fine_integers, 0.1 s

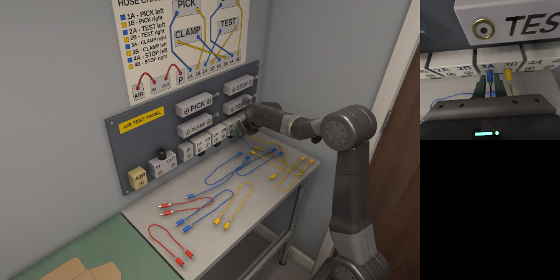R 695 -170 124, 69 1 -72, 1 -100 0, 18. Base. Camera 33 640 804, 58 -58 -57, -70 -71 0
69467,-16983,12378,-29098,-76,-11730,1829,0,0,0

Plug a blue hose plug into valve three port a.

69477,-16968,12376,-29089,-91,-11739,2853,-13,3,0
